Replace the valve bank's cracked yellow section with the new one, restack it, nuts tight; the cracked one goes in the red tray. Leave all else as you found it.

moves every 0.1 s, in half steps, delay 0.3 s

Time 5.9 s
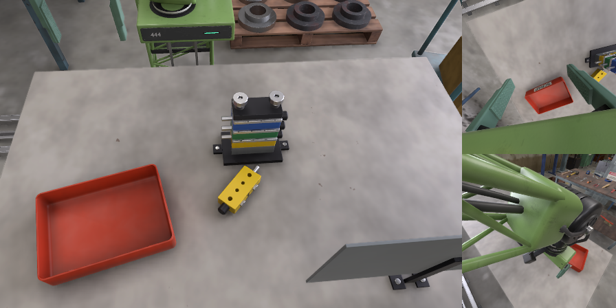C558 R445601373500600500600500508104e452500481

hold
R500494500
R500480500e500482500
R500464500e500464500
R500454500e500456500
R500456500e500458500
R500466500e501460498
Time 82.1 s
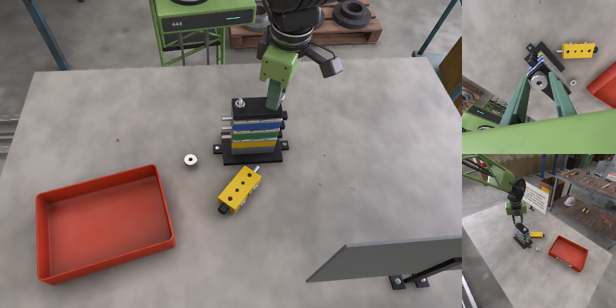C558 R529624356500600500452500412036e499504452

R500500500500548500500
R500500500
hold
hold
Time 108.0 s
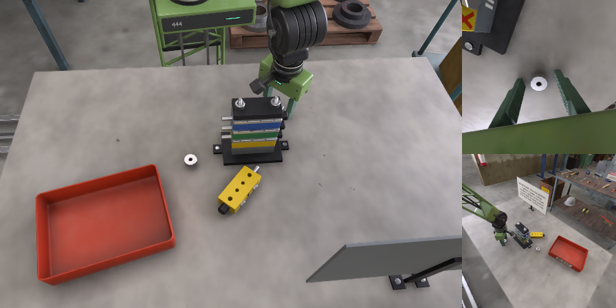C558 R538664384500600500424500564060e510509448

R500442500500510500500
R500420500500518500500
R499404502500524500500
R500396500500526500500
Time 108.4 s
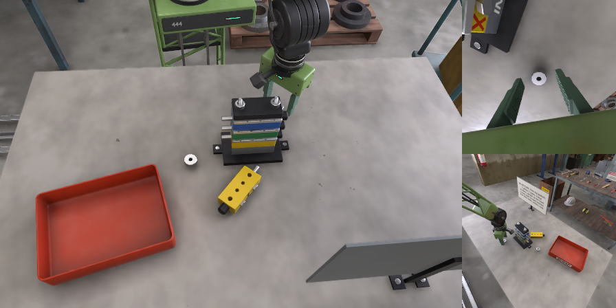C558 R538659384500600500425500566060e509507451

R498394499500528500500
R496398492500530500500
R492406487500530500500
R482422473500530500500
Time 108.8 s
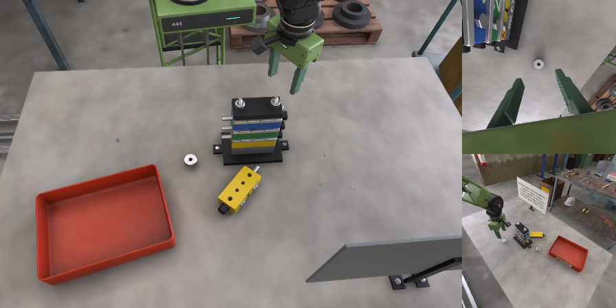C558 R538638384500600500438500578060e504500463

R473440455500530500500
R462462437502528501500
R456480424502528501500
R453494419500528500500
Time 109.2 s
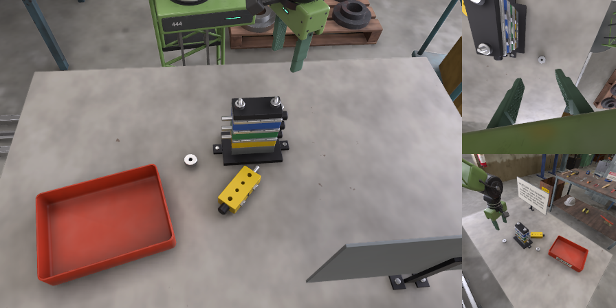C558 R535619380500600499457501590060e499495471

R454500423498524499500
R461508439499520502500
R473520455499518502500
R485536474500516500500
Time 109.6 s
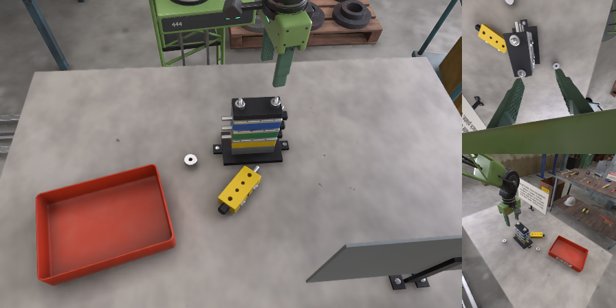C558 R526615364501600500477500597060e496498463

R491548489498512499500
R497558497
R500560500500502500500
R501560498
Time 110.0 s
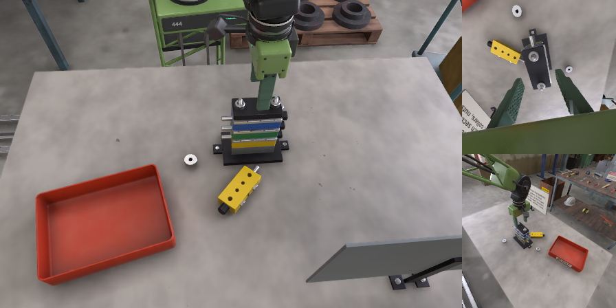C558 R521620355500600501490500599060e494502454

R500556500
R501546503
R500538500
R500524500
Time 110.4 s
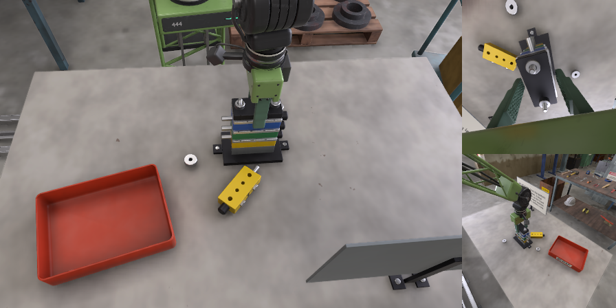C558 R521633355500600500491500600060e495506449

R500514500
hold
R500502500
hold
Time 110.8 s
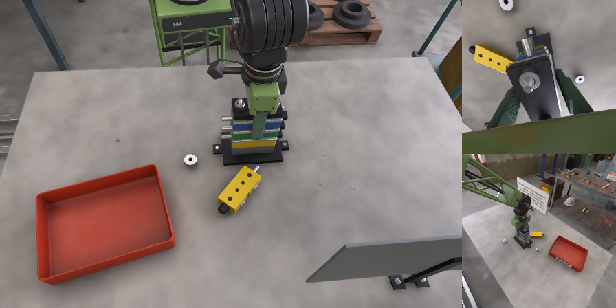C558 R521640355500600500491500600060e496508445

hold
R500500500500500500460
R500500500500500500460
R500500500500500500460
R500500500500500500460
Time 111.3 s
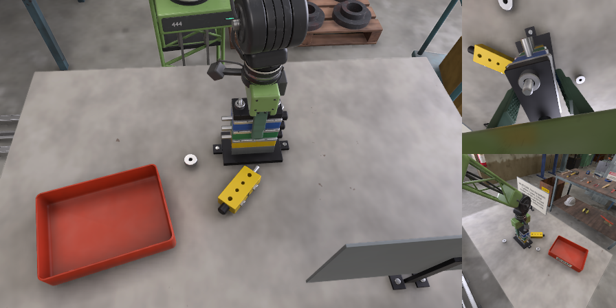C558 R521641355500600500491500600060e497508445

R500500500500500500490
R500500500500500500490
R500500500500500500490
R500494500
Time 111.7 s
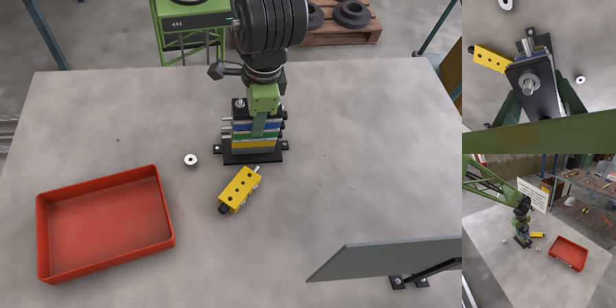C558 R521641355500600500491500600052e497508445

R500486500
R500476500
R500466500
R500454500
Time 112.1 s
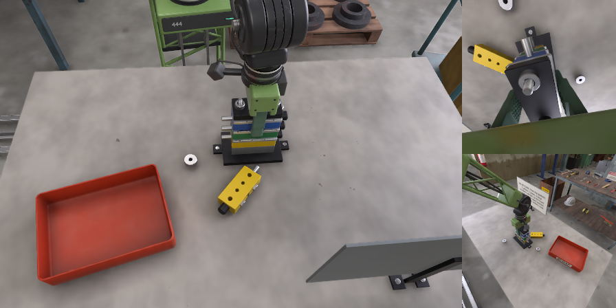C558 R521641355500600500491500600051e496508445

R500438500
R499432502
R499436502
R501440498
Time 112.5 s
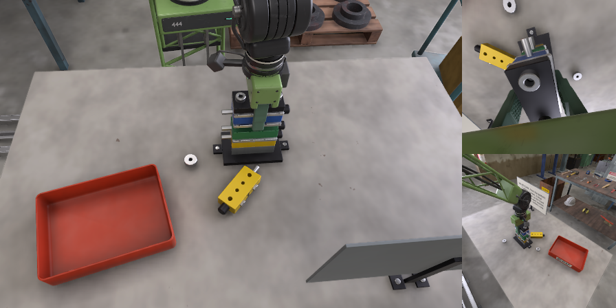C558 R521634355500600500491500600051e496507447

R499440502
R495444503
R490454505
R477470513
